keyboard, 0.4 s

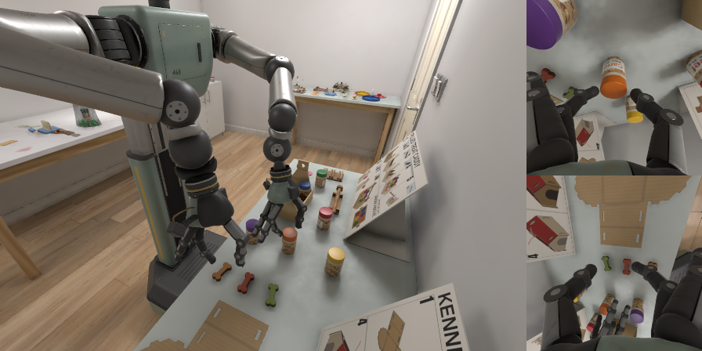R -72 395 328, 23 94 -25, -89 31 32, 52, tips 0 -36 145, 23 103 129, 0 34 146, -23 103 129. L 84 480 510, 18 94 -29, 87 -2 49, 46, tips 0 34 145, 23 -100 131, 0 -30 147, -23 -102 129. Base. Camera 566, 1 51 86, 100 -2 0

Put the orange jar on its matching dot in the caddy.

L> d2 f15 s5 x21 thumb 0 -6 -2 index 0 3 2 middle 0 9 -3 ring 0 2 2
